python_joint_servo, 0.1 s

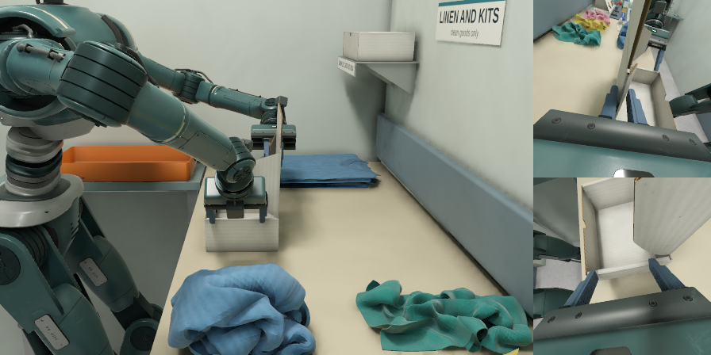R joints 91 55 -122 113 -61 29 -60, 388 -118 82, 2 67 -74, 100 -1 1, 90. L joints 57 48 -72 89 134 -53 99, 472 79 146, -3 -91 -40, -100 4 0, 17. Torso joints 417. Base. Camera 410 -1098 455, 4 96 -28, 100 -4 0
right.servo_j([1.592, 0.963, -2.134, 1.965, -1.073, 0.506, -1.045])
right.gripper.move(0.090)
left.servo_j([0.995, 0.829, -1.260, 1.560, 2.338, -0.920, 1.733])
left.gripper.move(0.017)
torso.move(0.417)
base.move(0.000, 0.000, 0.000)

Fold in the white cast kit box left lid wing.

right.servo_j([1.583, 0.942, -2.148, 1.949, -1.086, 0.499, -1.034])
left.servo_j([0.995, 0.832, -1.259, 1.565, 2.335, -0.910, 1.737])
left.gripper.move(0.022)
